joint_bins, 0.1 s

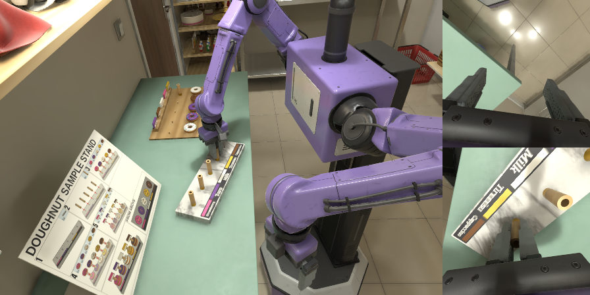R joints 148 -11 24 115 2 -36 108, 413 -73 60, 0 0 -100, 92 40 0, 15. L joints 31 125 146 127 89 89 -172, 334 441 171, 0 0 -100, -34 94 0, 94. Torso joints 778. Base. Camera 473 741 780, -7 -76 -65, -98 18 -10

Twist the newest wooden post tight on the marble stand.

128 128 128 128 128 128 128 68 128 128 128 128 128 128 128 255 128 128 128 128
